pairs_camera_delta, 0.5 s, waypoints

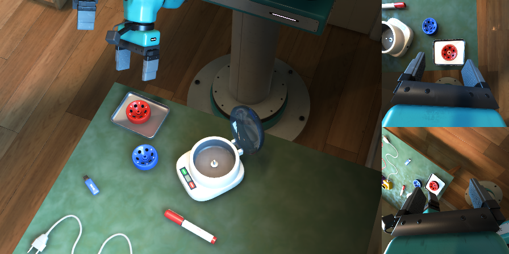R -259 -272 1160, -18 77 61, -28 -64 72, 94. L -134 -140 1173, -12 91 40, -77 -34 55, 80. Camera 1101, -4 -49 -87

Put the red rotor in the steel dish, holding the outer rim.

done
